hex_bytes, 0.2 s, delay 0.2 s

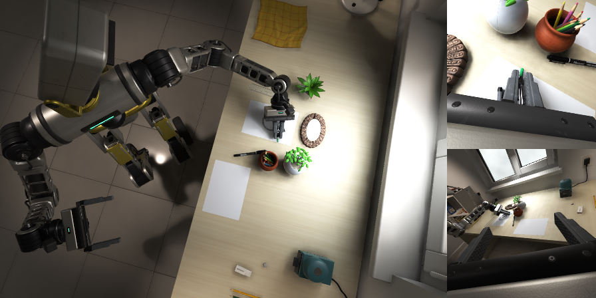R -321 772 -55, 96 16 22, 20 14 -97, 110. L 217 1037 259, 4 64 -77, -100 0 -5, 11. Camera 1803, 0 98 19, 100 0 0

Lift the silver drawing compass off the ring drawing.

8008008008008008000008018008007FF7EA807F35
